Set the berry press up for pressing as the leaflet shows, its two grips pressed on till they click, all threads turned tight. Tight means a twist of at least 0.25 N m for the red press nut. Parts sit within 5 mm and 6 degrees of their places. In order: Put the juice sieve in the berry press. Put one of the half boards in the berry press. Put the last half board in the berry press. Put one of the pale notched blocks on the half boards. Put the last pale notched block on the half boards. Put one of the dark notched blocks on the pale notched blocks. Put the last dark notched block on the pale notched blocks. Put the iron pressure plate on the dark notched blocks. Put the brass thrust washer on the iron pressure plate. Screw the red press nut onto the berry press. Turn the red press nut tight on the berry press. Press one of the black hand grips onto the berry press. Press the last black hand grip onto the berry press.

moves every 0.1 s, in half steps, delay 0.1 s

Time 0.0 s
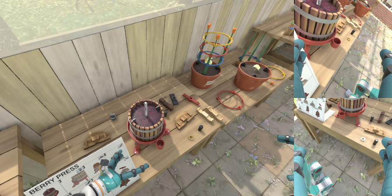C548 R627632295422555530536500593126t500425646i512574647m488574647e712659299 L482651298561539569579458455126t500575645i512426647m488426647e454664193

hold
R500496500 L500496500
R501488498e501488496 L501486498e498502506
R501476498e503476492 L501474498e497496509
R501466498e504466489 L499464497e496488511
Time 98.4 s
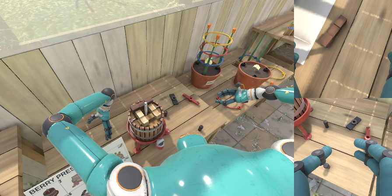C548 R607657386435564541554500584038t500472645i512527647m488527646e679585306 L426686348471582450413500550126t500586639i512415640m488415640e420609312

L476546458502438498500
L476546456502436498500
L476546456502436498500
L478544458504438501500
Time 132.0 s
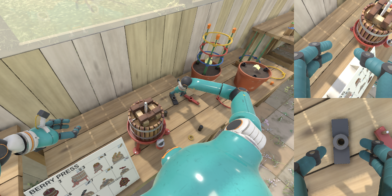C548 R558706439492593537598500521057t500462645i512537647m488536646e626643379 L424615318523566571595500469037t500528645i512474646m488474646e428585204

L486496493506496499500
L497500498
hold
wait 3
L502500501
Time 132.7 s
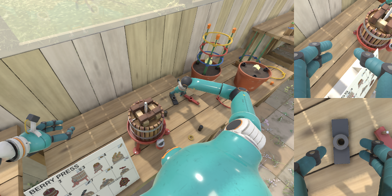C548 R558706439492593537598500521057t500462645i512537647m488536646e626643379 L422615317522564574596500471037t500528645i512474646m488474646e429585202

hold
hold
hold
R495516504
R490532508498498499500
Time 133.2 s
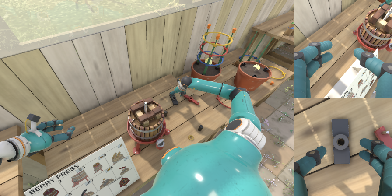C548 R558706439492593537598500521057t500462645i512537647m488536646e625644379 L422615317522564573596500471037t500528645i512474646m488474646e429585202

R490538508
R492536509
R496534507
R497532505t500503500i500497500m500498500
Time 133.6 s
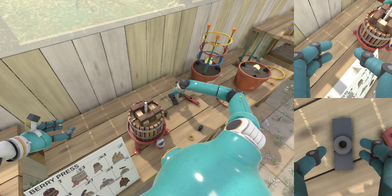C548 R556714441492593536597500522057t500462645i512537647m488536646e622648379 L422615317522564573596500471037t500528645i512474646m488474646e429585202

R499530504t500508499i500494499m500494499
R499526504t500503500i500498500m500498500
R499516504t500510499i500492499m500492499
Rt500498501i500501501m500501501
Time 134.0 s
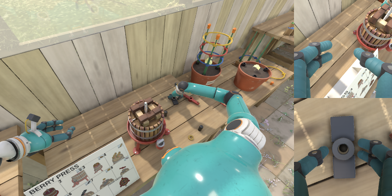C548 R555720442492593536597500522049t500467645i512533646m488533646e620651379 L422615317522564573596500471037t500528645i512474646m488474646e429585202

hold
Rt500502501i500497501m500497501
Ri500495500m500490500
Ri500494500m500495500
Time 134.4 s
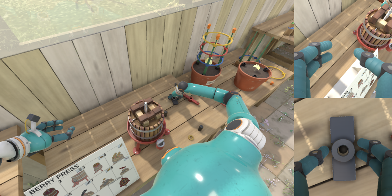C548 R555720442492593536597500522045t500469646i512531647m488531647e620651379 L422615317522564573596500471037t500528645i512474646m488474646e429585202

Rt500505500i500494500m500495500
Rt500501500i500494500m500500499
Rt500513496i500490497m500489497
Rt500526489i500481493m500478493
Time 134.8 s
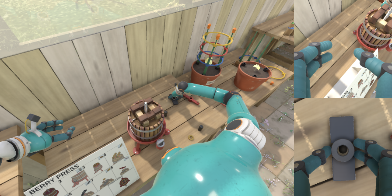C548 R555720442492593536597500522037t500472646i512525647m488527646e620651379 L422615317522564573596500471037t500528645i512474646m488474646e429585202

Rt500529487i500479492m500476492
R501498498t500527489i500484495m500478493
R500486500t500525490
R500468500t500524491i500485495m500479493
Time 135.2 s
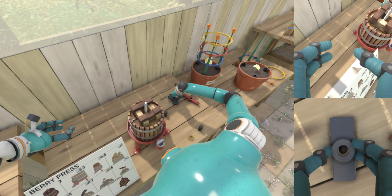C548 R555720442492593536597500522032t500475644i512523646m488526646e620650379 L422615317522564573596500471037t500528645i512474646m488474646e429585202

R499454502t500524490i500481493m500479492
R499452502t500527488i500478492m500476491 L501500498
R500468500t500530485i500475490m500473489
Rt500532484i500474489m500472488
